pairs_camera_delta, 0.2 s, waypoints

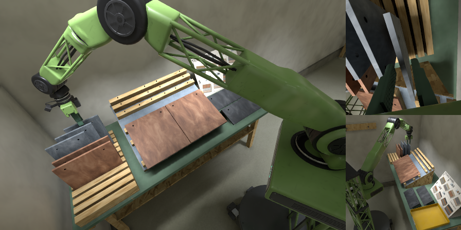R -453 39 814, 15 74 65, -51 -51 69, 29. Camera 712, -15 -74 -65

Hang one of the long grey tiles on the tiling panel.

position x=+2 y=+11 z=+9 rotation rx=+0.1 ry=+0.1 rz=-0.1
